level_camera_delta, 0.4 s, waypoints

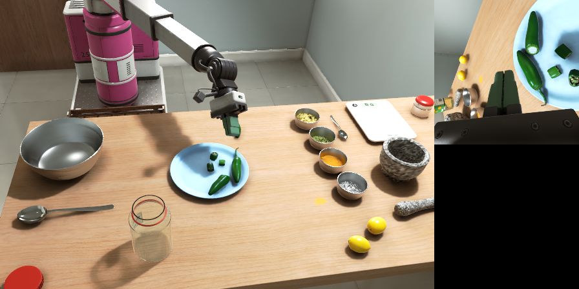R 69 712 874, 17 58 -79, -73 62 30, 0. Camera 840, 2 66 75, 100 -4 0

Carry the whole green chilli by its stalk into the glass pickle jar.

R503563525487469533519
